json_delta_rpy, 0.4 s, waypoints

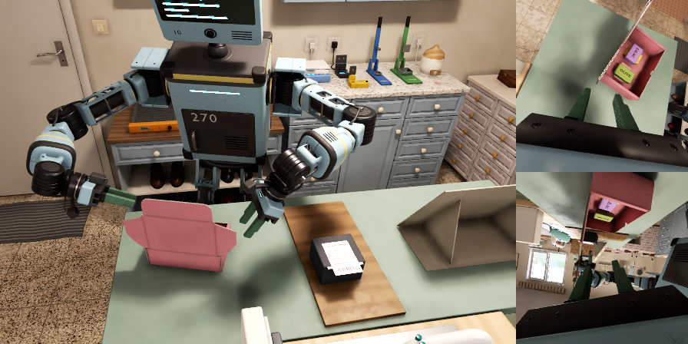R 560 -147 210, -17 91 -37, -89 -30 -35, 36. L 578 172 172, 14 -50 -85, -93 -36 6, 41. Base. Camera 1316 277 870, -81 -9 -57, -12 99 2

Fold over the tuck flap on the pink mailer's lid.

{"right": {"position": {"x": 26.1, "y": 7.1, "z": 21.3}, "rotation": {"roll": 14.1, "pitch": 20.4, "yaw": -8.9}, "grip": 0.36}, "left": {"position": {"x": 16.9, "y": -5.6, "z": 21.2}, "rotation": {"roll": -3.2, "pitch": -5.3, "yaw": -21.1}, "grip": 0.34}, "base": {"forward": 0.0, "left": 0.1, "turn_left": 0.0}}
